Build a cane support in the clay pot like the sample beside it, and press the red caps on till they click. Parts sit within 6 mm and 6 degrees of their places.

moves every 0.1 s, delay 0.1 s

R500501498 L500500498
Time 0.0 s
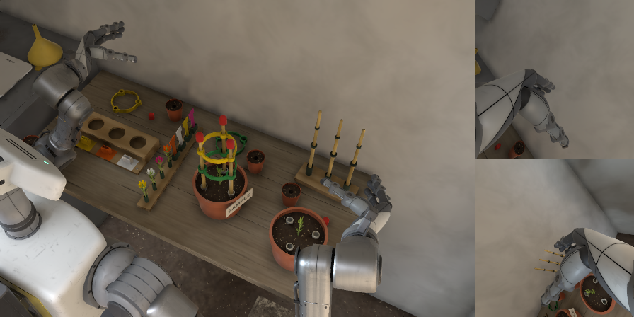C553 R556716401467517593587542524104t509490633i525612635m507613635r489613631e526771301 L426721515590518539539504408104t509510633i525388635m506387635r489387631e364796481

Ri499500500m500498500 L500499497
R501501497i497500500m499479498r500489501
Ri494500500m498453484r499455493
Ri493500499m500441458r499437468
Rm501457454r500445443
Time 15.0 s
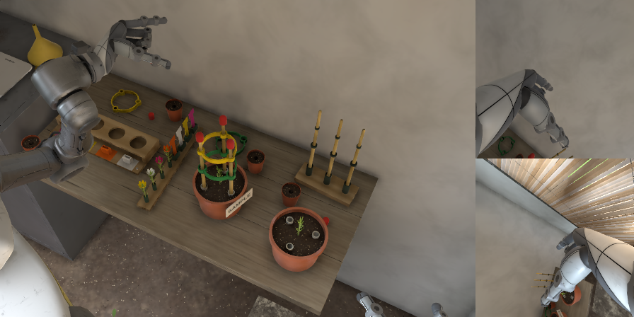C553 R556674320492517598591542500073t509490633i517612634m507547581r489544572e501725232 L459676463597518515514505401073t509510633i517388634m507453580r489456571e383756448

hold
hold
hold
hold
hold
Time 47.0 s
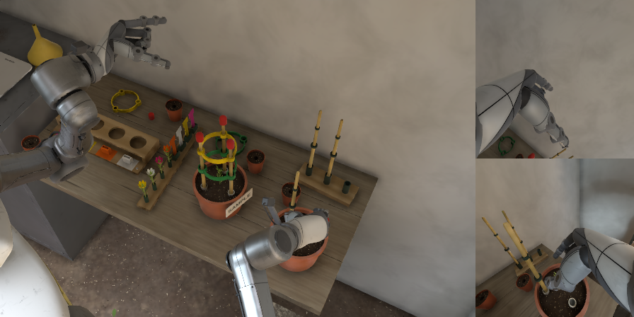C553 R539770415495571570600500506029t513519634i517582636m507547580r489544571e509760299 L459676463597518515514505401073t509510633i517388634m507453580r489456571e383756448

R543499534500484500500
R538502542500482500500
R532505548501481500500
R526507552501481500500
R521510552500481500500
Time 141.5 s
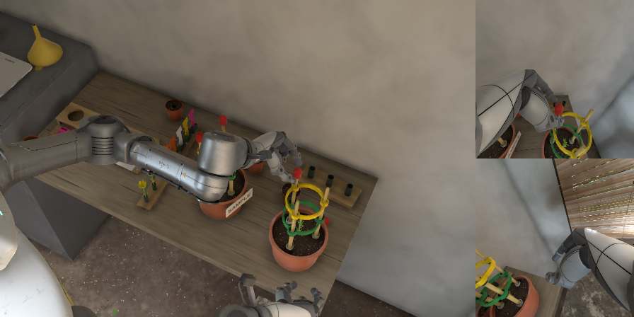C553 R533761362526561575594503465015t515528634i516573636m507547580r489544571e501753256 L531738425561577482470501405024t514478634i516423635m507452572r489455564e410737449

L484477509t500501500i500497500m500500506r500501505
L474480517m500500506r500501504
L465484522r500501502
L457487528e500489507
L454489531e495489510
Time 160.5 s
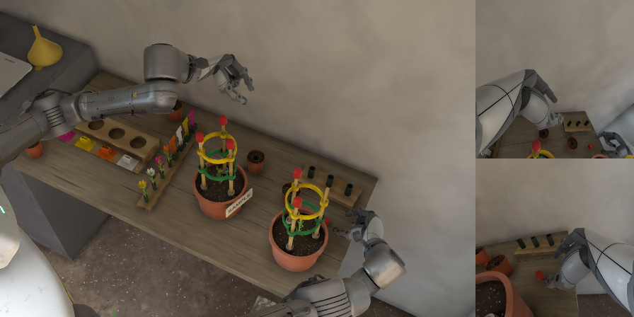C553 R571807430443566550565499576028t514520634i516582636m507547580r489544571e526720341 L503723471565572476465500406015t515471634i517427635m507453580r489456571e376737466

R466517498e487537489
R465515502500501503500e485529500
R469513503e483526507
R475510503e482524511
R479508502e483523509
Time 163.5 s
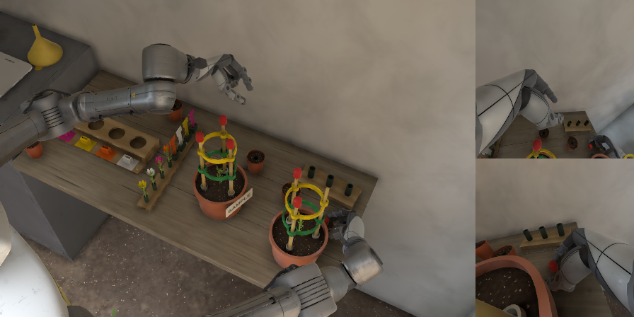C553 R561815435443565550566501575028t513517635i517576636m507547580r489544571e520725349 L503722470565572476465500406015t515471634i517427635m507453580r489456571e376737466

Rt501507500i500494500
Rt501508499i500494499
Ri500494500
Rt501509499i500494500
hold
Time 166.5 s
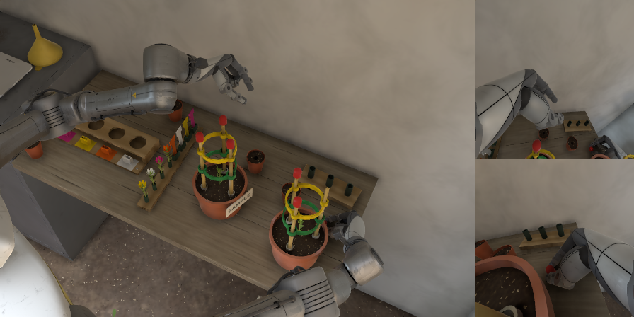C553 R562815435444566550566500575008t514526635i518553635m507547570r489545561e521725347 L503723471565572476465500406015t515471634i517427635m507453580r489456571e376737466

R504458502t502526493m500501498r500501499e514488479
R510453505501504499500t502526493
R514452509501506499500t502526493
R514455513501507500500t502522495i503483493
R515459514500508501500t501515497i502489496
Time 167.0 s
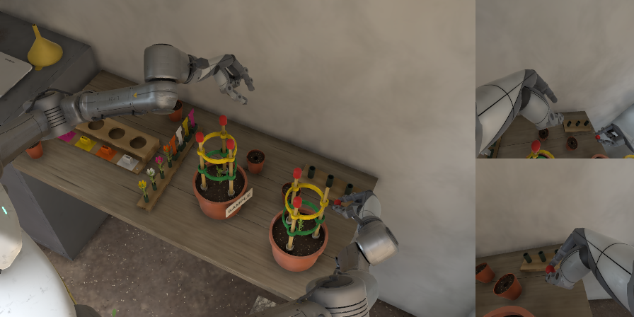C553 R570793440448567553570498572009t514526635i518553635m507548568r489546560e530710338 L503723470565572476465500406015t515471634i517427635m507453580r489456571e376737466

R519459513500509501500t501513498e495498512
R522458512500510500500t501513497e495499511
R522458508500511500500t501514497i502489496e496493509
R520455505501511500500t501514497e498488508
R516454497501511500500t501514497e503483497
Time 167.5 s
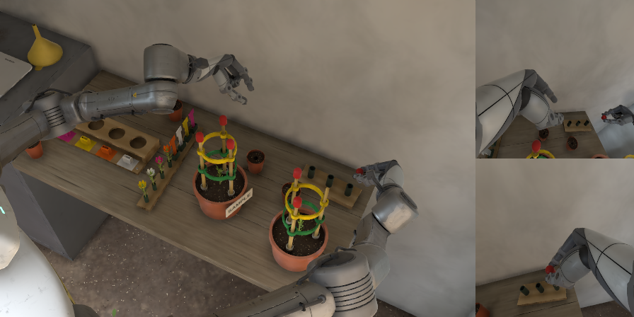C553 R582770449455567559579499561009t514525635i519553635m507548568r489546560e531698343 L503723471565572476465500406015t515471634i517427635m507453580r489456571e376737466

R512453489500511500500t501514497e507480485
R506456480500512500500t501515497
R502463472498512500500t501517496i501487494
R494470466498512501500t501519495i501485493
R488466466499512501500t502521495i502482492
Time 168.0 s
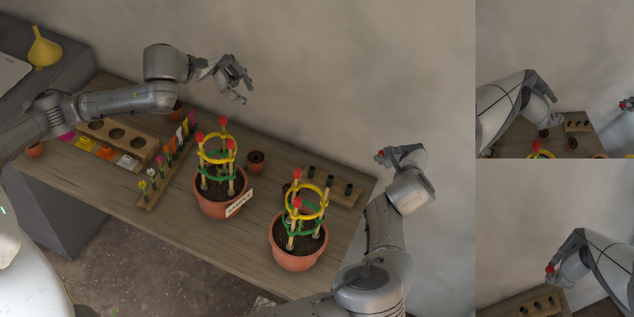C553 R590746441465568565588499548009t514526635i519554635m507548568r489546560e536682329 L503723470565572476465500406015t515471634i517427635m507453580r489456571e376737466

R479464468501512501500t502522494i502480491
R468466469502511500500t502524493i499477489
R458488464499508500500t502524494
R453497465499507501500t502524493
R451504468499506502500t502524493i503478489
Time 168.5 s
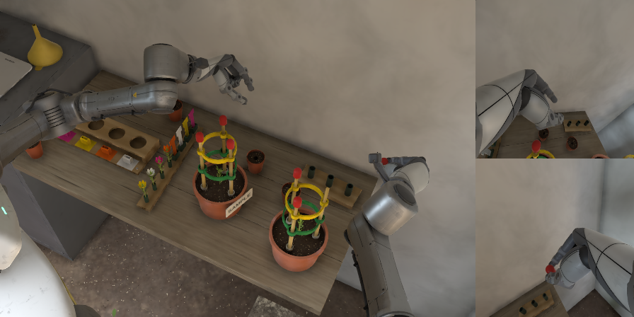C553 R581730422482566572596496528008t515526635i519554635m507548568r489546560e539685298 L503723471565572476465500406015t515471634i517427635m507453580r489456571e376737466

R449510471499506502500t502525493i503478490
R451513475499505501500t502525493e494506462
R454515480499504501500t502524493
R463514486499503502500t502525493
R471513491t503525493
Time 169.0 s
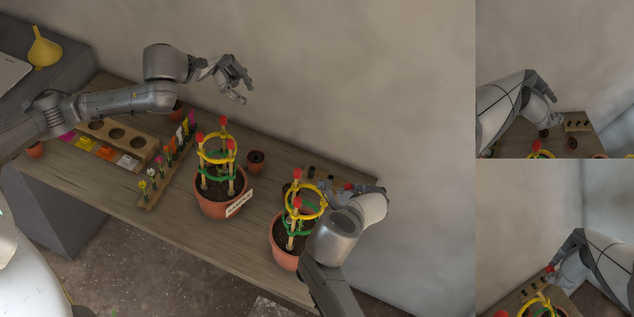C553 R561732407490566574598496517008t515526635i519553635m507548568r489546560e537689283 L503723470565572476465500406015t515471634i517427635m507453580r489456571e376737466

R482510497498500501500t503525493
R490506501t502521495i503482492
Rt501514497i501489495
Rt501513497i501490496
Rt501513498i502488496
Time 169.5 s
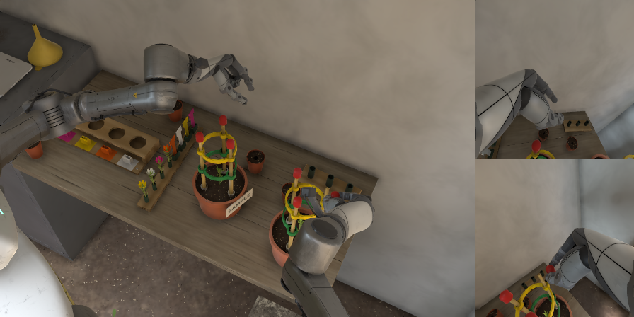C553 R554735404490567574599497515009t514526635i518554635m507548568r489546560e537691281 L503723471565572476465500406015t515471634i517427635m507453580r489456571e376737466

Rt501512498
Rt501512498
Rt501514497
Rt501515497i501491497
R497502503t501515497
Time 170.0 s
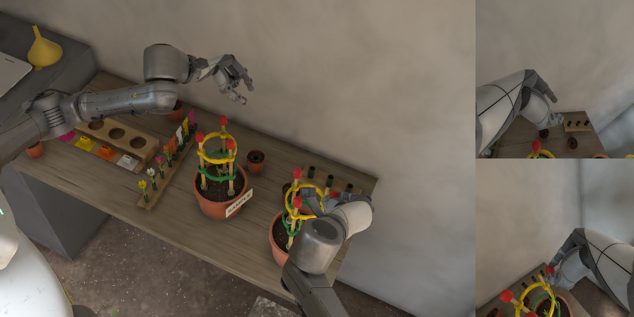C553 R554735404490567573599498516010t514524635i518552635m507548568r489546560e537691281 L503723470565572476465500406015t515471634i517427635m507453580r489456571e376737466

Rt501516497
R497501503t501514497i502489496
R497501503t501514497
Rt501513497
R497502504501500501500t501514497
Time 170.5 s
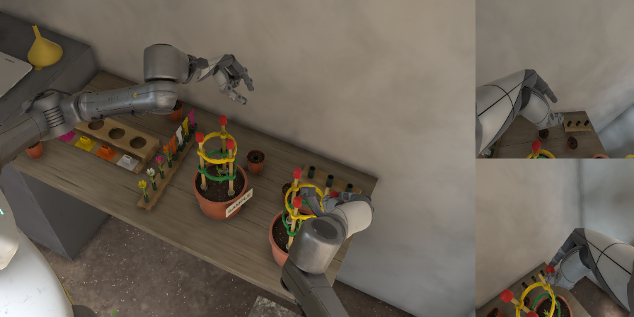C553 R554735404490567573599498516009t514525635i518554635m507548568r489546560e537691282 L503723471565572476465500406015t515471634i517427635m507453580r489456571e376737466

R496502509503500502500t501514497
R495503514504500503500t501514497
R494503517505500503500t501514497
R495502517506501503500t501514497
R495502515506501503500t501514497e497507488
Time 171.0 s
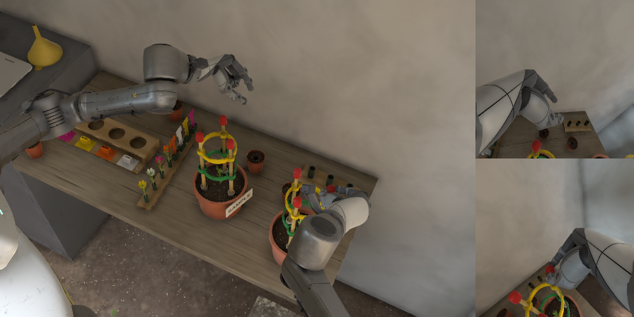C553 R552735409487562578599501516009t514525635i518553635m507548568r489546560e537694284 L503723471565572476465500406015t515471634i517427635m507453580r489456571e376737466

R495503512504500503500t501514497e497504487
R496502508t501514497
R497501504501500501500t501514497
Rt500514497
Rt500514497
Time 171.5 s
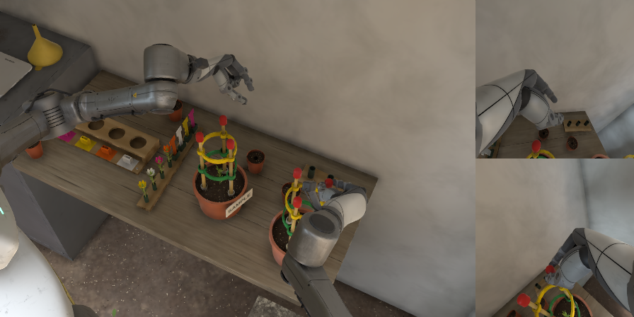C553 R552735413485557581599503516009t514525635i518553635m507548568r489546560e538697287 L503723471565572476465500406015t515471634i517427635m507453580r489456571e376737466

Rt500514497
R498502503t500514497
Rt500514497
R498505502t500514497
R498507501t500514497e495508479
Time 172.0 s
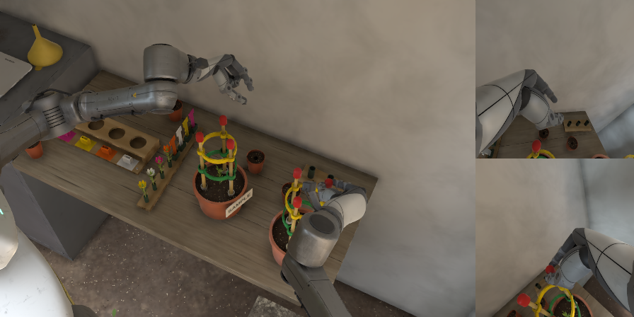C553 R552736413485557581599503516009t514525635i518553635m507548568r489546560e538698287 L503723471565572476465500406015t515471634i517427635m507453580r489456571e376737466

R497509502t500514497e495510480
R497509502t500514497e495509480
R497508502t500514497e495508481
R498507502t500514497
R498505503t500514497
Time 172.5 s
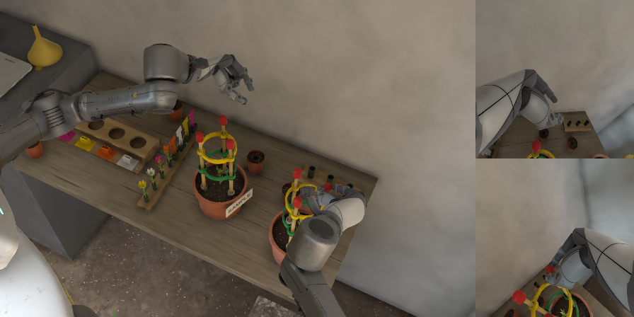C553 R552739412485557581599503516009t514525635i518553635m507548568r489546560e537703286 L503723471565572476465500406015t515471634i517427635m507453580r489456571e376737466

Rt500514497
Rt500514497
Rt500514497
Rt500514497
R498502502t500514497
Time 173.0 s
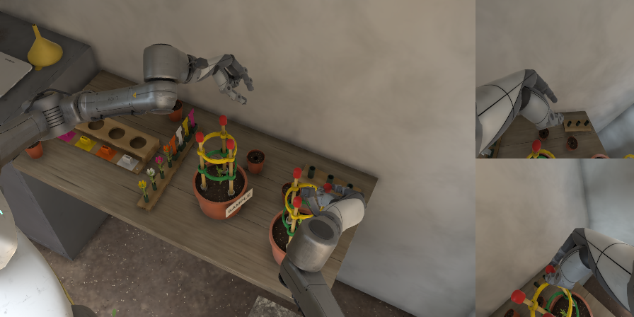C553 R552740412485557581599503516009t514525635i518553635m507548568r489546560e537704286 L503723471565572476465500406015t515471634i517427635m507453580r489456571e376737466

Rt498488499i499504501
Rt497485499i500504501
Rt497482499i501504501
Ri501504501
Rt500501500
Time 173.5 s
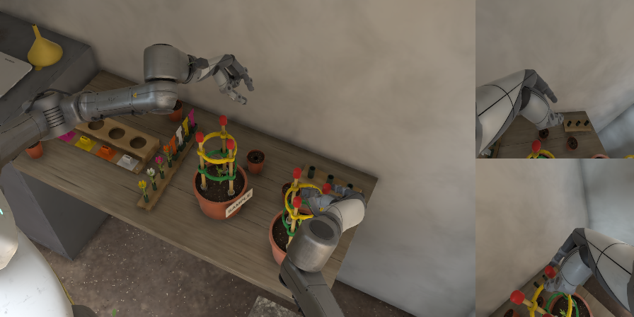C553 R552740412485557581599503515025t512509634i519553635m507548568r489546560e537704286 L503723471565572476465500406015t515471634i517427635m507453580r489456571e376737466

Rt501507500i501504501
Rt501508500
Rt501505500
Ri501504501
hold
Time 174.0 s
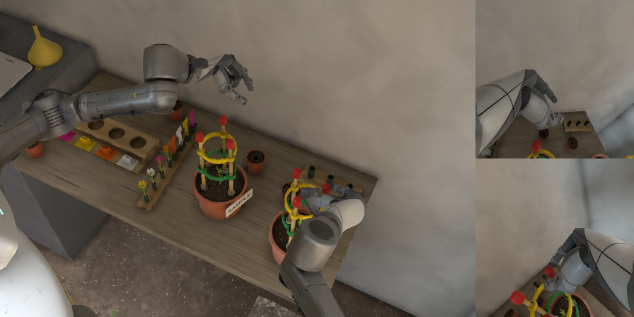C553 R552740412485557581599503515019t513515634i521552635m507548568r489546560e537704286 L503723470565572476465500406015t515471634i517427635m507453580r489456571e376737466

Ri501504501
Ri501504501
hold
Ri502504501
Ri501504501
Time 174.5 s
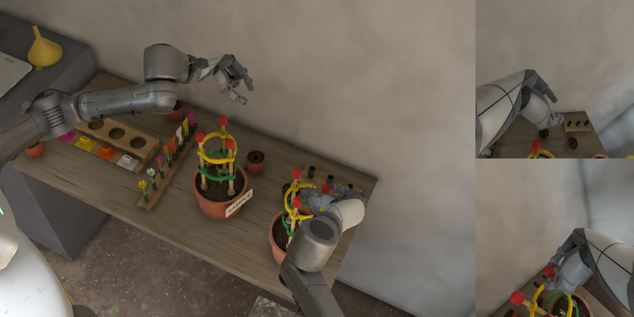C553 R552740412485557581599503515018t513516634i522551635m507548568r489546560e537704286 L503723471565572476465500406015t515471634i517427635m507453580r489456571e376737466

hold
hold
hold
hold
hold
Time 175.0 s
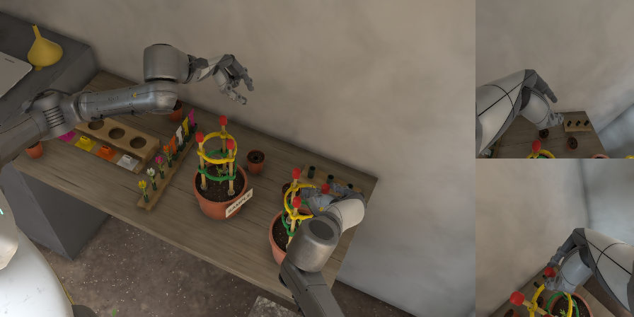C553 R552740412485557581599503515018t513516634i522551634m507548568r489546560e537704286 L503723471565572476465500406015t515471634i517427635m507453580r489456571e376737466

hold
hold
hold
Rt503518500i496514502m500499509r500498508
Rt502514500i495522502
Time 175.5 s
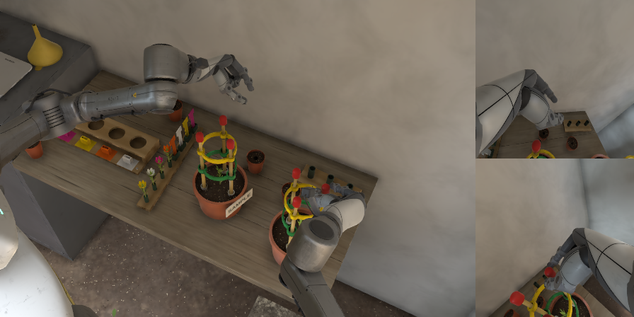C553 R552740412485557581599503515017t513516634i522551634m507548568r489546560e537704286 L503723471565572476465500406015t515471634i517427635m507453580r489456571e376737466

Rt501508500i496524502
Rt499496500i496522499m500500506r500499505
Rt499491500i498514498m500500502r500499504
Rt499489500i499510499m500500502
Rt498489499i500509499m500500501
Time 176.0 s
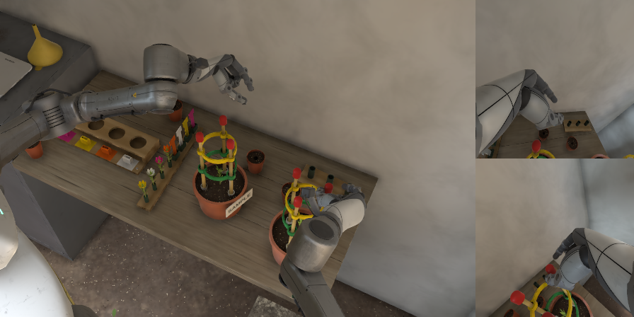C553 R552740412485557581599503515026t514522634i516581636m507547579r489543571e537704286 L503723471565572476465500406015t515471634i517427635m507453580r489456571e376737466

Rt498489500i500510500
Rt499491500i500509500
hold
hold
hold
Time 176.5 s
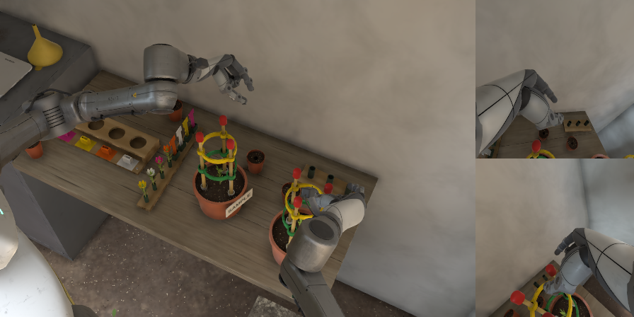C553 R552740412485557581599503515045t512509634i516593636m507547580r489543571e537704286 L503723471565572476465500406015t515471634i517427635m507453580r489456571e376737466

hold
hold
hold
hold
hold
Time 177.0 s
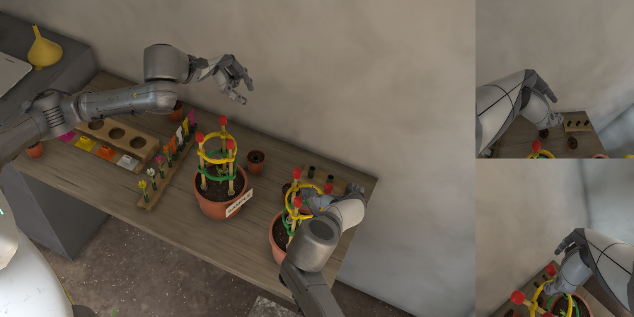C553 R552740412485557581599503515046t512508634i516594636m507547580r489543571e537704286 L503723471565572476465500406015t515471634i517427635m507453580r489456571e376737466

hold
hold
hold
hold
hold
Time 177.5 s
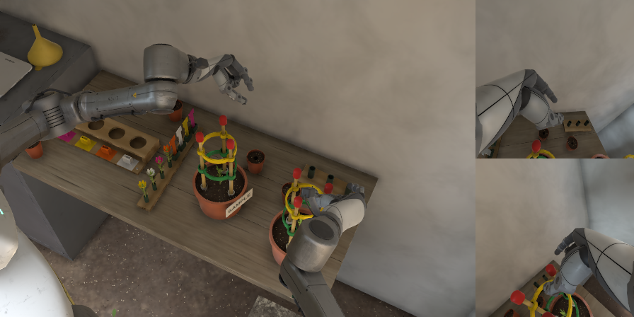C553 R552740412485557581599503515046t512508634i516594636m507547580r489543571e537704286 L503723471565572476465500406015t515471634i517427635m507453580r489456571e376737466

hold
hold
R498492500
R498483497499500500500
R497478496496499497500
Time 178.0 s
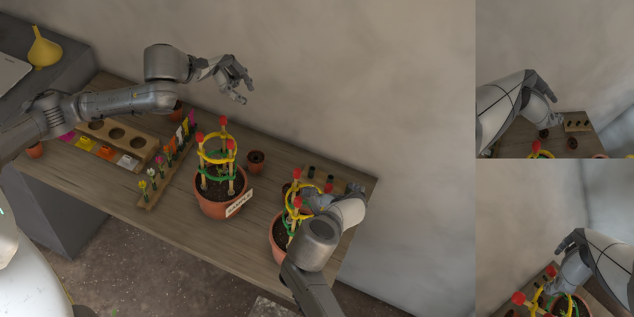C553 R552738412486557581599503515046t512508634i516594636m507547580r489543571e537703286 L503723471565572476465500406015t515471634i517427635m507453580r489456571e376737466

R496479498492499494500
R494483501489498492500
R493488504487498490500e500472492
R490492505485497489500
R489495506485497489500
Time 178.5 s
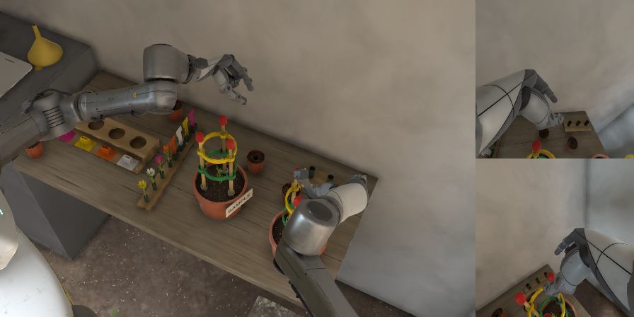C553 R551729410492571570598493518046t512508634i516594636m507547580r489543571e538691288 L503723471565572476465500406015t515471634i517427635m507453580r489456571e376737466

R488498507485498489500
R488500507485498489500
R488501508485498489500
R489502510485497489500
R491502512485497489500e500491500
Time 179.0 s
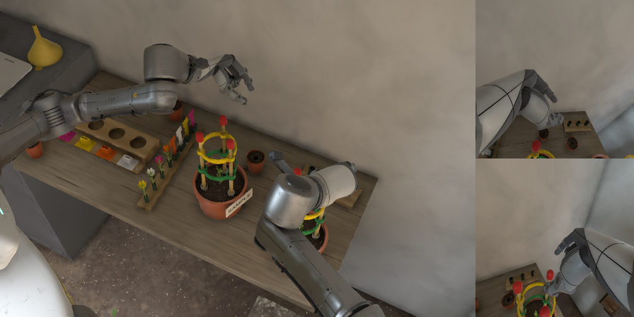C553 R547728411505587549594479526046t512508634i516594636m507547580r489543571e539684300 L503723471565572476465500406015t515471634i517427635m507453580r489456571e376737466

R494503513485498489500e500489500
R496502513486498488500
R497502513486498489500
R499501514487498490500
R499502513488498491500
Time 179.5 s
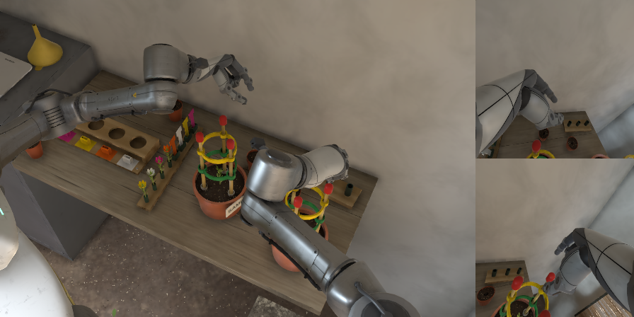C553 R546729416522594526587469537046t512508634i516594636m507547580r489543571e538679316 L503723471565572476465500406015t515471634i517427635m507453580r489456571e376737466

R499502511491498493500
R499501508494499495500
hold
R498501503
hold
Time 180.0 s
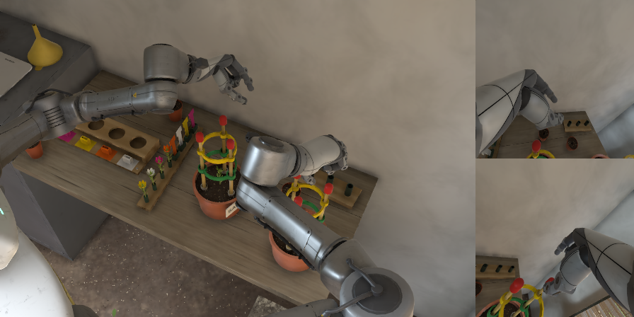C553 R547729419531594516583466543046t512508634i516594636m507547580r489543571e537678325 L503723471565572476465500406015t515471634i517427635m507453580r489456571e376737466

hold
hold
Rt501509501i501510498m499500506r500500501
Rt507541499i504532491m498511534r500499517
Rt512569488i507544484m497557555r497527551
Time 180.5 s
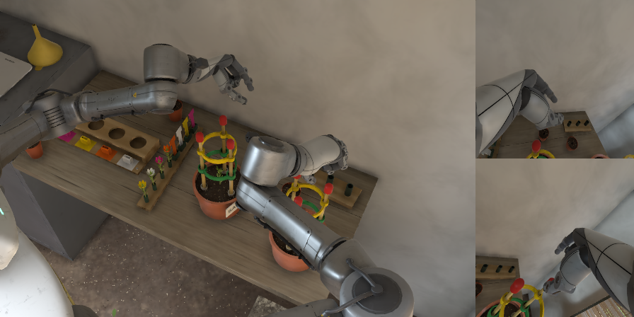C553 R547729419531594516583465543045t512510634i516596635m507547581r489543572e537678325 L503723471565572476465500406015t515471634i517427635m507453580r489456571e376737466

Rt517584466i509547474m498605532r493583551
Rt513560468i509528481m500606495r493606520
Rt507530479r495583487
Rt502507494i503504495m501514491
Rt500501499i500481513m500491508r499511491
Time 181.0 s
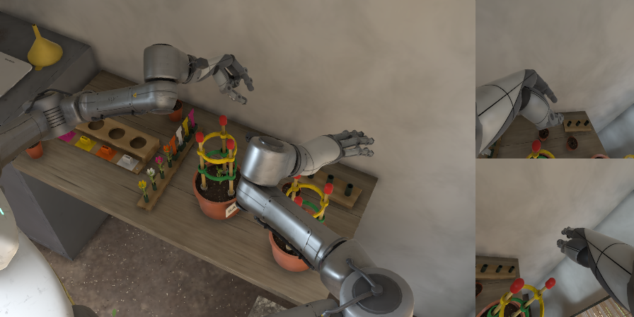C553 R547729419531594516583465543039t529601605i528651609m505662613r482647614e537678325 L503723471565572476465500406015t515471634i517427635m507453580r489456571e376737466

Rt499493503i496427516m500446524r501477514
Rt496480506i494398482m500398498r505417514
Rt495473507i495419447m501398453r508391473
Rt497482502i497450446m502437436r507420436
Rt498491501m501483456
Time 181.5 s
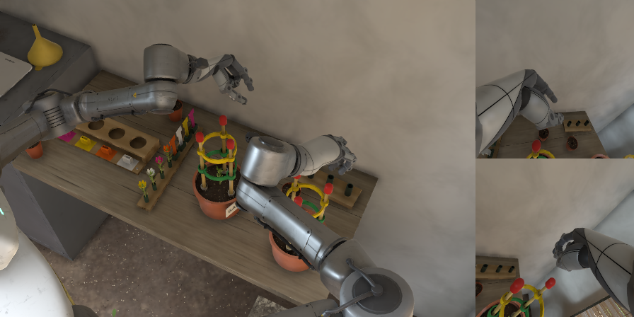C553 R547729419531594516584465543000t526584609i525584626m505559618r486571624e537678325 L503723471565572476465500406015t515471634i517427635m507453580r489456571e376737466

Rt499495503i498472455m500499485
Ri498475458
R498503501t499496508i498477461m500500497r500500498
R498512501t498496509
R498523502t499498506i498479461m500500497e507512471
